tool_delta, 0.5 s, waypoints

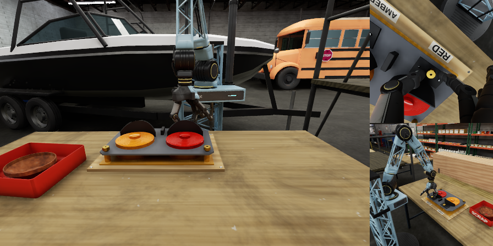R 0 268 809, 0 100 -1, 84 1 55, 29, tips 0 -27 176, 30 125 156, 0 25 178, -30 125 157. Base. Camera 341, 0 31 95, 100 1 0

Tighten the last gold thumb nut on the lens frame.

R500500504500500502490t500505500i500500500m500495500r500500500 B500500500
